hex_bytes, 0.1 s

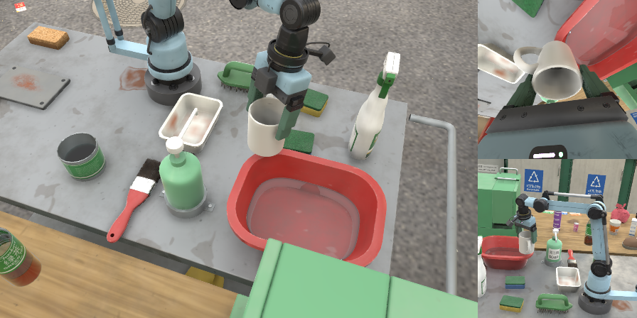R 53 533 508, -19 97 -13, 59 0 -81, 81. Camera 741, -1 79 61, 100 1 0

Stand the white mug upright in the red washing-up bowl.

7DD9188477D48017254AC
